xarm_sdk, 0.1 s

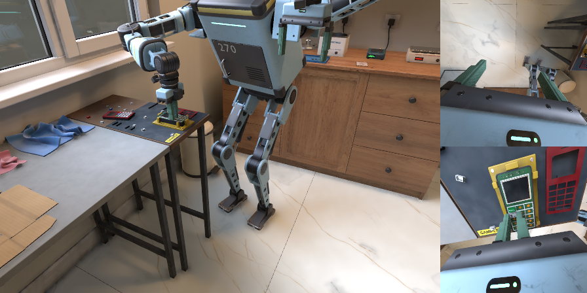R 450 -52 806, -1 0 -100, -98 -22 0, 13. L 366 415 1093, 0 0 -100, 0 -100 0, 110. Base. Camera 1106 766 1288, -64 -56 -52, -65 76 -3
right.set_servo_cartesian([449.8, -51.6, 806.4, 179.7, 0.3, -77.2])
right.set_gripper_position(102)
left.set_servo_cartesian([365.5, 415.3, 1093.4, -179.9, 0.0, 0.0])
left.set_gripper_position(850)
base.move(0.0, 0.0, 0.0)

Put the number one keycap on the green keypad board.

right.set_servo_cartesian([449.7, -51.7, 806.5, 179.7, 0.3, -77.2])
right.set_gripper_position(133)
left.set_servo_cartesian([365.4, 415.0, 1093.6, -179.9, 0.0, 0.0])
base.move(-0.1, 0.0, 0.0)
